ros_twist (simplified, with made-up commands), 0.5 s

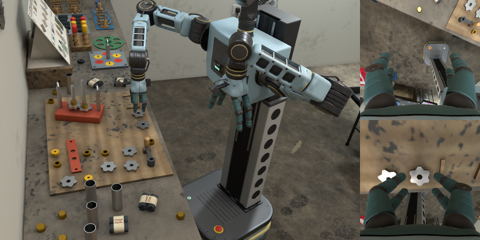R 365 -261 68, 0 0 -100, -37 -93 0, 53, tips 19 -35 131, 19 34 131, -19 34 131, -19 -35 131. L 376 294 364, 0 0 -100, 0 -100 0, 112, tips 19 66 131, 19 -66 131, -19 -66 131, -19 66 131. Base. Camera 1104 984 1051, -50 -64 -59, -81 58 6

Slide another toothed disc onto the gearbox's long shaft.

right_twist: {linear: {x: 0.001, y: -0.001, z: -0.069}, angular: {x: -0.01, y: -0.01, z: 0.01}}
right_gripper: {position: 0.043}
right_thumb: {thumb_x: 0.000, thumb_y: 0.010, thumb_z: 0.000}
right_index: {index_x: 0.000, index_y: -0.010, index_z: 0.000}
right_middle: {middle_x: 0.000, middle_y: -0.010, middle_z: 0.000}
right_ring: {ring_x: 0.000, ring_y: 0.009, ring_z: 0.000}
left_twist: {linear: {x: 0.000, y: 0.000, z: 0.000}, angular: {x: 0.00, y: 0.00, z: 0.00}}
left_gripper: {position: 0.112}
left_thumb: {thumb_x: 0.000, thumb_y: 0.000, thumb_z: 0.000}
left_index: {index_x: 0.000, index_y: 0.000, index_z: 0.000}
left_middle: {middle_x: 0.000, middle_y: 0.000, middle_z: 0.000}
left_ring: {ring_x: 0.000, ring_y: 0.000, ring_z: 0.000}
cmd_vel: {linear: {x: 0.000, y: 0.000}, angular: {z: 0.000}}
